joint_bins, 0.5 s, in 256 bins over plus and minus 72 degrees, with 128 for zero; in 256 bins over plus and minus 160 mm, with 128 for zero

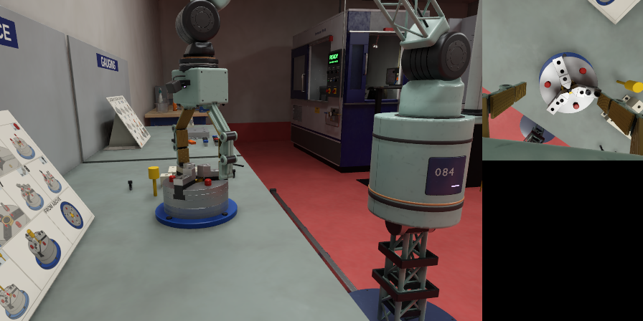R joints 77 43 107 0 30 -18, 201 -732 108, 0 0 -100, -86 -51 0, 176. Torso joints 219. Camera 978 -755 307, -96 15 -22, 15 99 -1

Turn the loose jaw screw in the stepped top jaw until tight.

128 131 121 128 133 128 255 128
